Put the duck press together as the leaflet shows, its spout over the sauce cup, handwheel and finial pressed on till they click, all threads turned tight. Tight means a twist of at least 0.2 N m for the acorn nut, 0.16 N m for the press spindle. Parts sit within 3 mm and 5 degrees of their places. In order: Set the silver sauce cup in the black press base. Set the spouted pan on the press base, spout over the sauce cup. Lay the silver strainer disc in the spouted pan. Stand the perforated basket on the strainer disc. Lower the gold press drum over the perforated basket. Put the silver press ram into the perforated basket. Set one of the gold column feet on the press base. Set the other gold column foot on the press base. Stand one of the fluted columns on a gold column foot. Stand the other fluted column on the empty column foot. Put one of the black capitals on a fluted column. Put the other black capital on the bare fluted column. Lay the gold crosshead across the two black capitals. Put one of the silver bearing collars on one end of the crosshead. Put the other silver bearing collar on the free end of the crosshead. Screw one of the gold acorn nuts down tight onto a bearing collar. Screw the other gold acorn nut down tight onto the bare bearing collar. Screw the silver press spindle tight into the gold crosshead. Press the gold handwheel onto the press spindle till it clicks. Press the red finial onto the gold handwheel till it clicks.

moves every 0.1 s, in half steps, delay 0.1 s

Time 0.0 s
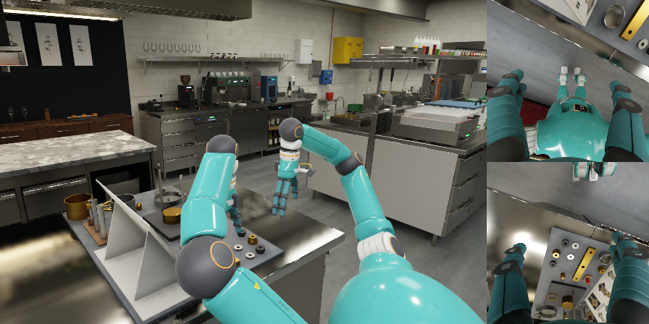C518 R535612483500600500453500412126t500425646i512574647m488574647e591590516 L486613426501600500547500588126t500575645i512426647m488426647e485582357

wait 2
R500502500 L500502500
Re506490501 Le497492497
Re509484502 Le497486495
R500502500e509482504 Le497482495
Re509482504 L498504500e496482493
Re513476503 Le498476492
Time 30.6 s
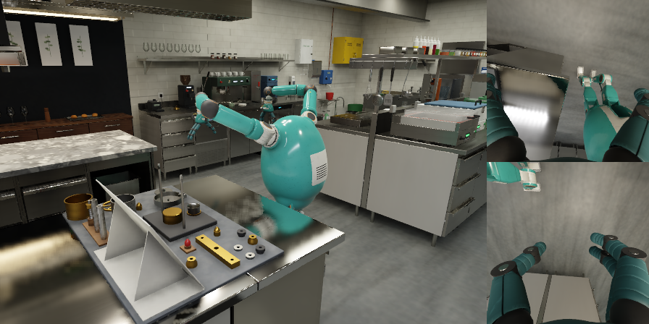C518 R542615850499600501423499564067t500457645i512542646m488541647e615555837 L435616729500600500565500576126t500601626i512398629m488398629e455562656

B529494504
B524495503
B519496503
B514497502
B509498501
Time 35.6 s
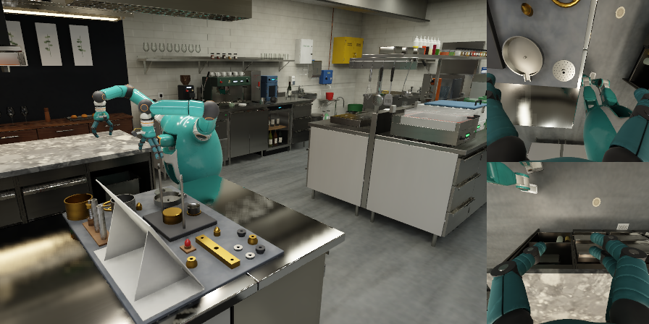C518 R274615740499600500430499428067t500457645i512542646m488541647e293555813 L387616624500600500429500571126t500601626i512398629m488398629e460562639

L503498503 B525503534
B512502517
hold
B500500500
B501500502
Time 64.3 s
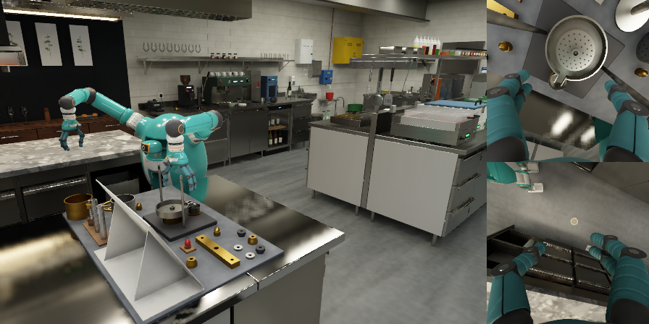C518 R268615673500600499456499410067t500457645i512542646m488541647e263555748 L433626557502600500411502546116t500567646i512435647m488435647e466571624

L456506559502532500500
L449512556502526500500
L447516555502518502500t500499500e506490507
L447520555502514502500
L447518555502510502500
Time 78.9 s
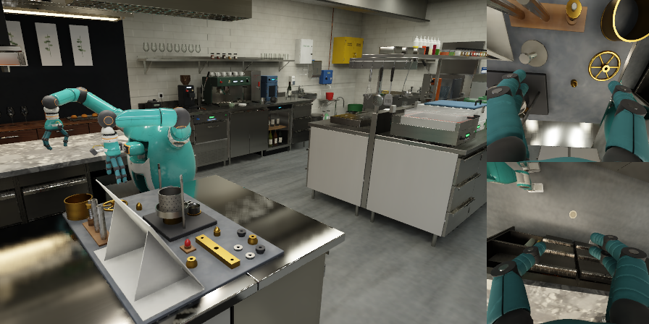C518 R244615676499600499444499417067t500457645i512542646m488541647e249555751 L359621564502600501437500578126t500573645i512429647m488429647e424565602

L402524518500514502500
L402528518500514502500
L403532518498514500500
L405538517498516500500
L407542515500516500500
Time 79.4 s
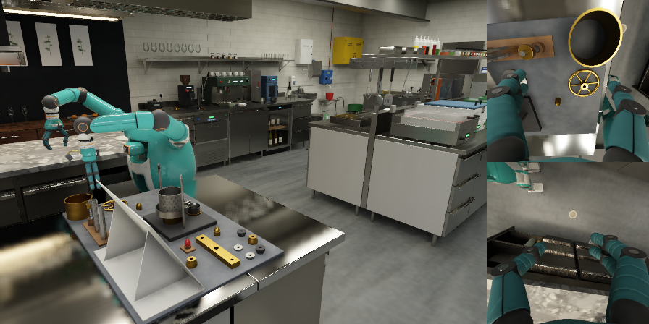C518 R244615676499600499444499417067t500457645i512542646m488541647e249555751 L335629568502600500447500585126t500573645i512429647m488429647e401569600

L421544514500514502500
L439546510500512502500
L460542505498510500500
L482536502498506500500
L496524501
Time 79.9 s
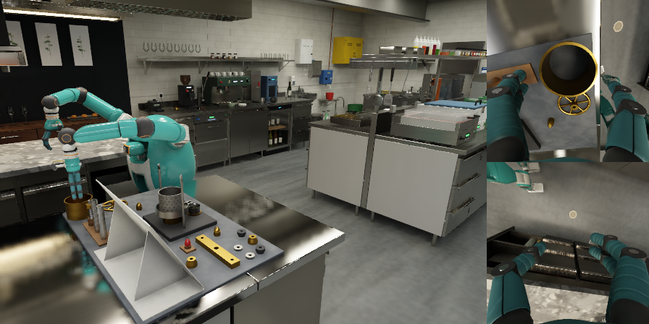C518 R244615676499600499444499417067t500457645i512542646m488541647e249555751 L321641570502600500456500590126t500573645i512429647m488429647e388576601

hold
L500502500
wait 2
L500506500
L500516500
L502524500e498504498
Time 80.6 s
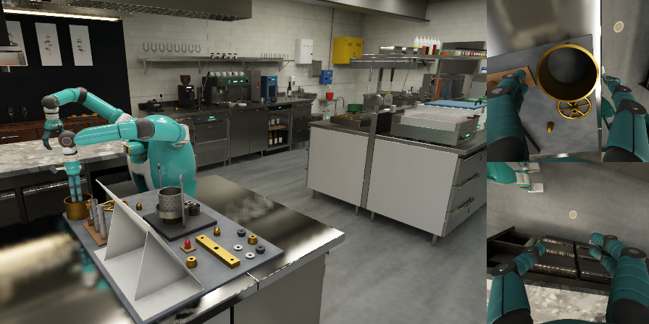C518 R244615676499600499444499417067t500457645i512542646m488541647e249555751 L321643570501600500456500590126t500573645i512429647m488429647e388578600

L500528500
L500528500
L500528500
L500522500
L500514500
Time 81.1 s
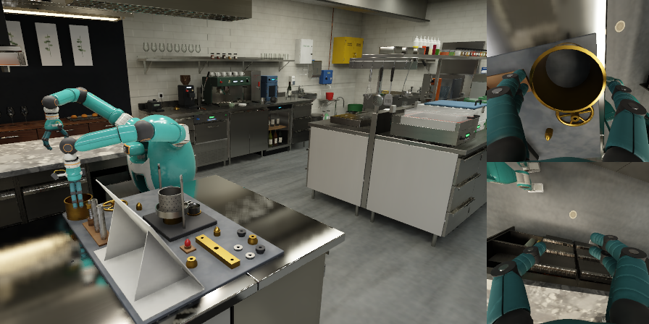C518 R244615676499600499444499417067t500457645i512542646m488541647e249555751 L321650570501600500456500590126t500573645i512429647m488429647e387580600

L500508500
hold
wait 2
Lt500494500i500505500m500505500
hold
Lt500495500m500505500
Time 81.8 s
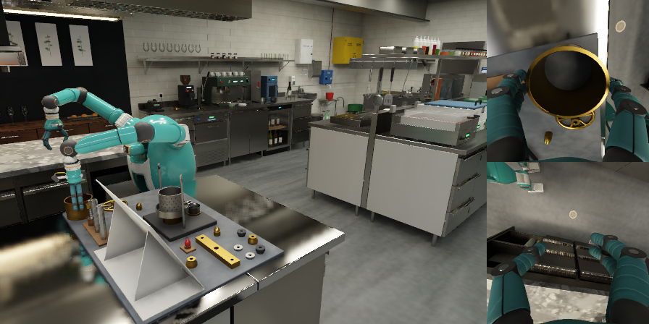C518 R244615676499600499444499417067t500457645i512542646m488541647e249555751 L321652570501600500456500590117t500567645i512434647m488434647e387581600

Lt500497500i500504500m500504500
Lt500497500i500504500m500504500
Li500504500m500504500
Lt500497500i500504500m500504500
Lt500497500i500504500m500504500
Lt500497500i500504500m500504500
Lt500501500i500499500m500499500
Lt500487502i500510501m500510501
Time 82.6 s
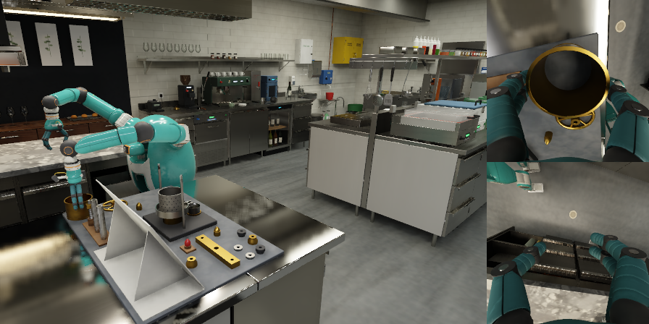C518 R244615676499600499444499417067t500457645i512542646m488541647e249555751 L321652570501600500456500590107t500563645i512440647m488439647e387581600

Lt500471502i500521502m500522502
Lt500459498i500531500m500532500
Lt500461498i500531500
Lt500461497i500532499m500533499
hold
Li500533499
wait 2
L502488500
L502472500
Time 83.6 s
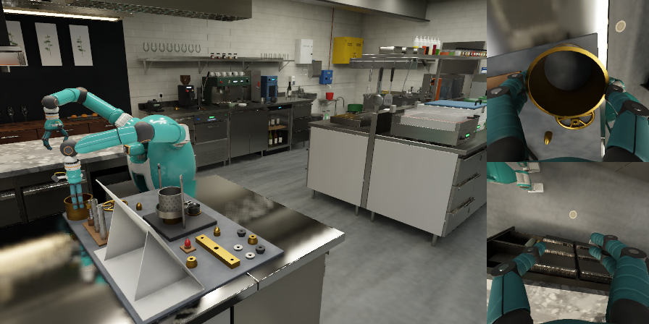C518 R244615676499600499444499417067t500457645i512542646m488541647e249555751 L321651570501600500456501590101t500559646i512441647m488441647e388580600

L500448500
L506430499500496500500
L521418491502488500500
L537416481502484500500
L554420476500482500500
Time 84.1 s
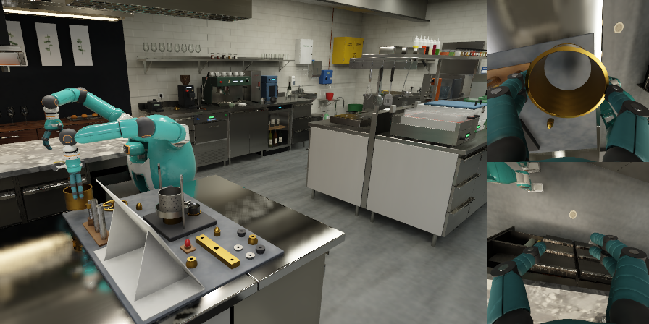C518 R244615677499600499444499417067t500457645i512542646m488541647e249555751 L324635569501600501451500587101t500559646i512441647m488441647e391573601

L564426473500482500500
L569432470500482500500
L571438470500480500500e548468506
L575442471500480500500
L579446470500480500500
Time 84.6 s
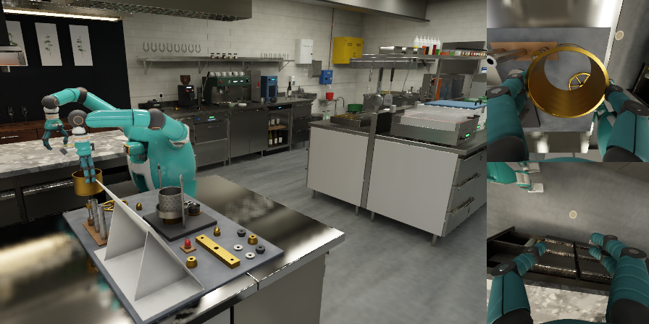C518 R244615676500600499444499417067t500457645i512542646m488541647e249555751 L342616561501600501436500577101t500559646i512441647m488441647e405564602

L583450469500480498500
L586454471500480498500
L586458473500480500500
L588462472500480500500
L592468473500478498500
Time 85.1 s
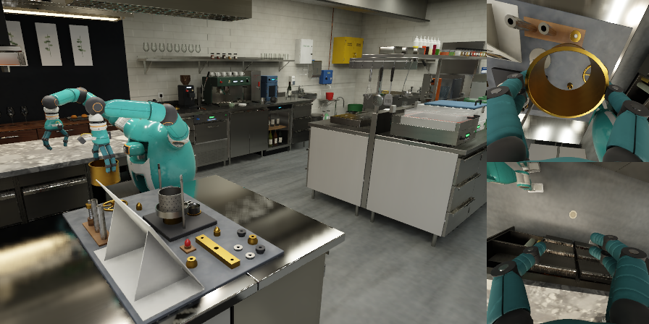C518 R244615676499600499444499417067t500457645i512542646m488541647e249555751 L365604553500600501423500564101t500559646i512441647m488441647e419561603

L593472475500478498500
L594476479500480500500
L596480481500480500500e548494514
L598488482500478500500
L597496486500478500500
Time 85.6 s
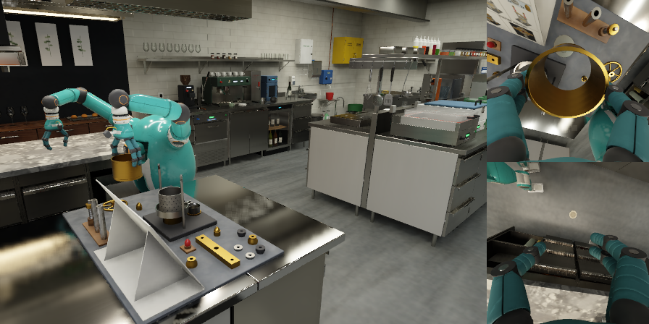C518 R244615676500600499444499417067t500457645i512542646m488541647e249555751 L391598547501600501412500547101t500559646i512441647m488441647e432560606

L598506490500480498500
L597514495500482498500
L592524500500488500500
L587534505
L570540509
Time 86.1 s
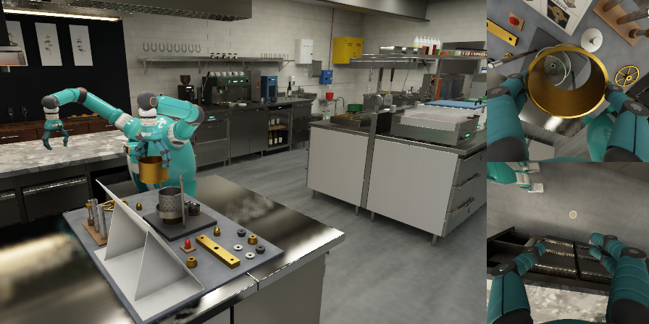C518 R244615676500600499444499417067t500457645i512542646m488541647e249555751 L417602546501600500406500533101t500559646i512441647m488441647e449565611

L550540511
L528536508
L513528505
L503514503
hold
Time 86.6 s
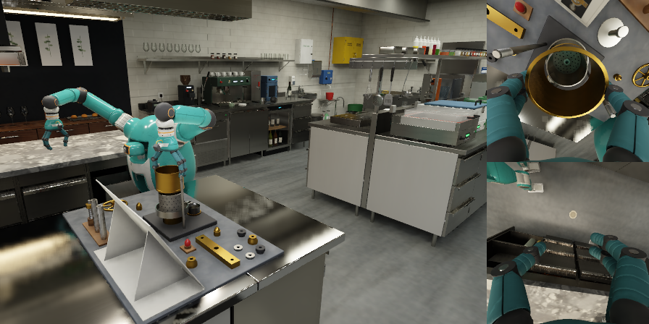C518 R244615676499600499444499417067t500457645i512542646m488541647e249555751 L427611548501600501406501533101t500559646i512441647m488441647e457569614

L500498500
hold
hold
L500502498
L502504498
L502506498
